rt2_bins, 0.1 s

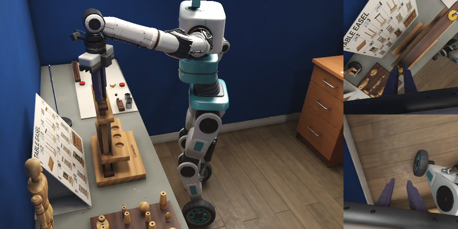R 20 -341 467, 0 0 -100, 0 100 0, 36. L 393 643 1168, 0 0 -100, -34 -94 0, 13. Base. Camera 127 1608 1728, 2 -84 -54, -100 -4 3

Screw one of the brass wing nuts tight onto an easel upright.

0 128 128 128 128 128 128 183 128 128 128 128 128 128 243 128 128 128
